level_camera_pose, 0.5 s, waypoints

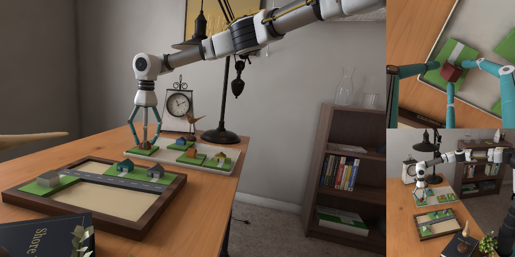R -168 255 839, 0 100 0, 95 0 -32, 47, tips 0 -29 199, 27 15 199, -26 15 199. Base. Camera 297, 1 22 98, 100 -7 0
R458564460500600500595500468047t500500500i500500500m500500500 B500500500

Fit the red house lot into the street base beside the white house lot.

R458566460500600500595501468032t500509500i492496500m506497500
